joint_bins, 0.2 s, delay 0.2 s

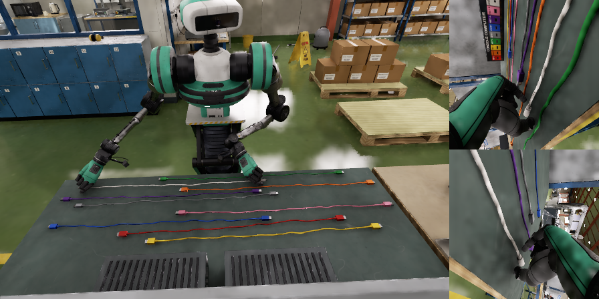R joints -38 20 35 106 5 -29 -21, 253 -615 12, 1 -71 -70, 100 1 0, 20, tips 13 23 124, 14 71 125, 6 44 75, -10 40 66, -21 39 60. L joints -20 24 -46 121 -56 -91 33, 251 195 12, 2 71 -70, -100 2 0, 20, tips 14 -22 124, 15 -71 126, 6 -44 75, -10 -40 66, -22 -39 60. Torso joints 336. Base. Camera 1079 38 795, -81 0 -59, 2 100 -3

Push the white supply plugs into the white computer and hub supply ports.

128 125 129 131 125 125 129 34 128 130 128 128 126 128 128 128 128 128 128 128 128 128 128 129 125 129 127 127 125 128 31 128 126 128 128 131 128 128 128 128 128 128 128 128 128 128 128 128 128 128
